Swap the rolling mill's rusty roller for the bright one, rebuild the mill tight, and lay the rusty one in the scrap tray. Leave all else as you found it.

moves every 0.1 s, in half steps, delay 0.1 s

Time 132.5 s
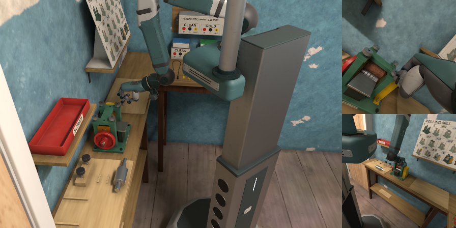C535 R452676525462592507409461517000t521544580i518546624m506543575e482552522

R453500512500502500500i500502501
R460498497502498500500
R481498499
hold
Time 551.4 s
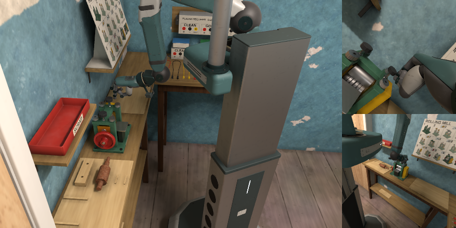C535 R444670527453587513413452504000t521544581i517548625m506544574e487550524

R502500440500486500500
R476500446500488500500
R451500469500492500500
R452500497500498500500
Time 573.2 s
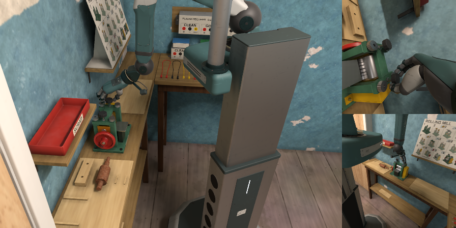C535 R437671522471589536409486461031t516523624i524569625m506570625e490540517

Rt500498500i501500500m500499500
Rt501512497i499494498m500495498
Rt502525493i498488496m499489496
Rt503533488i497483494m499485494
R500498502496504499500
R497498503484514496500t503531488i498482494m499483493
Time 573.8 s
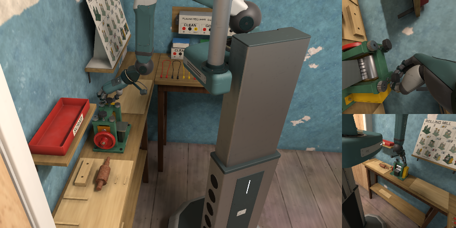C535 R437671522471589536409486461024t516527624i524566625m506567625e490540517

R495496505471526493500
R496496507465534490500t504531488
R498496507463536493500m500485494
R498496507464538497500
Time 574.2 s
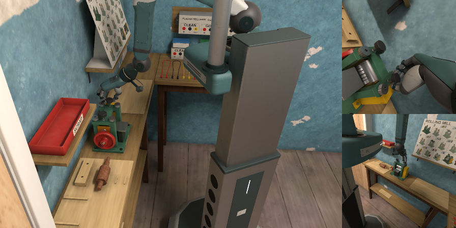C535 R437671522481596523403486480022t513527624i525564625m505565624e491538519

R498496509465538498500t509531488
R500498508464540503500
R500498510464540505500t513531488
R502498510465538509500
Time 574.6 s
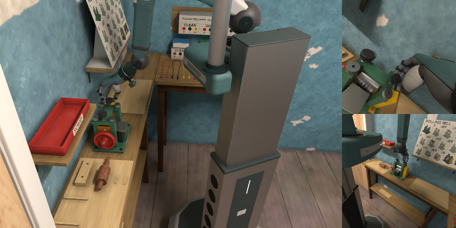C535 R437671522486599501402486512021t508528623i525563625m505566624e492537520

R504500509466538511500t515531487
R504500509465538515500
R504502509465536517500t517531488i495483493m500484493
R503502503473528515500i495480493m500486494
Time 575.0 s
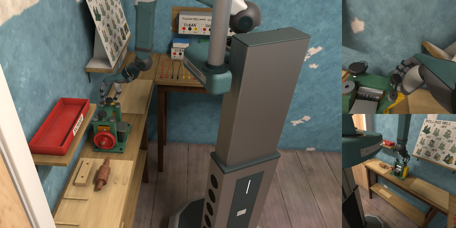C535 R437671523476595480411486542020t508529622i526565625m505565624e491539523

R500500502482518511500
R500500502491510506500t519529488i495479492
hold
R499500502499502502500t521529488m500485493
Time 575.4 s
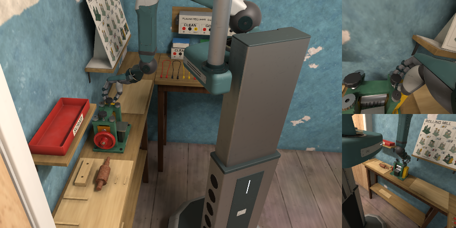C535 R438671523465589471419487556020t506530622i525566626m506565625e490542523

hold
Rt516521494i497484495m500489496
Rt505506499i499495499m500497499
Rt500499500i500501500m499501500
Rt500497500i500503500m500503500
Rt502495500i500506499m500505500
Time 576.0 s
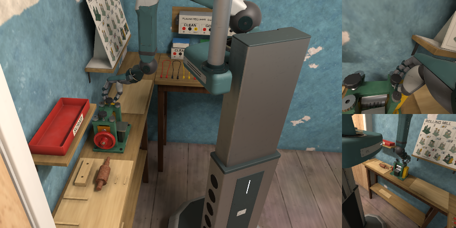C535 R437671523465589471419486557024t504528622i524568626m505566625e490542523

Rt507491501i499509499m501510500
Rt510491502i500506499m501507500
Rt509494502i500502500m501503500
R500500500504496499500t504499501i500499500
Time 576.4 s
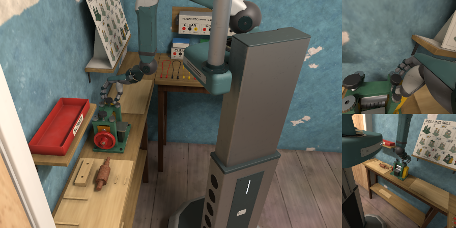C535 R437671523464589471419486557041t512519623i524575625m506575625e490542524

R500500498517484492500
R497498497531470484500
R495496495539460482500t500501500
R496496493543456483500
